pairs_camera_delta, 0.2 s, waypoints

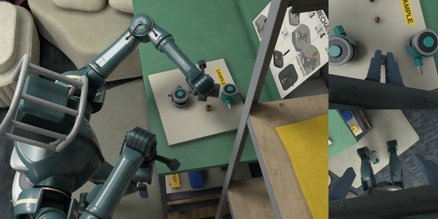R -49 191 1123, 3 53 84, -11 84 -53, 110. L 155 -68 1487, 12 6 99, 98 16 -13, 9. Base. Camera 1337, -3 -54 -84

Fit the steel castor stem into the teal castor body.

R: position x=+0 y=+0 z=+0 rotation rx=-0.1 ry=+0.0 rz=+0.0 | L: position x=-33 y=-35 z=+11 rotation rx=-17.2 ry=-6.6 rz=-6.4 grip=-9 | base forward=+0 left=+0 turn_left=+0.0
